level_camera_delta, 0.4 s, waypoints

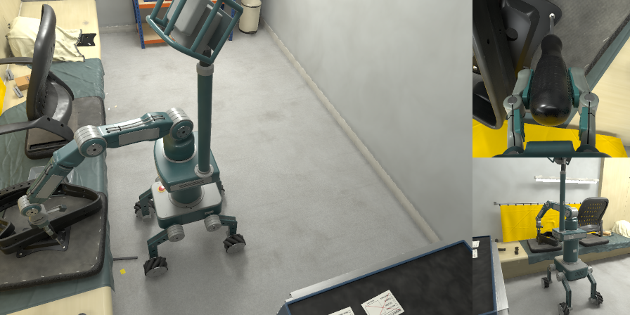R -717 1307 653, 0 100 1, 63 1 -78, 31. Base. Camera 1569, 7 75 65, 100 -9 0

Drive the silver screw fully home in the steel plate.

R502504500500606501469 B500500500
